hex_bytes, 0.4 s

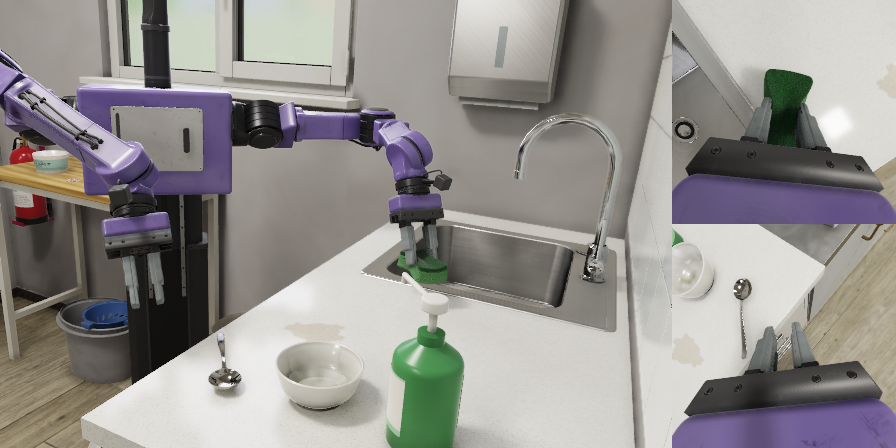R -261 348 737, 29 79 -54, -92 8 -38, 23. L 186 356 991, 15 90 -40, -94 0 -34, 35. Camera 1348, 2 29 96, 100 -5 0

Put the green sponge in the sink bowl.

799AEE6CA81467E6E2C096DF33B77C95E7FD52EA42
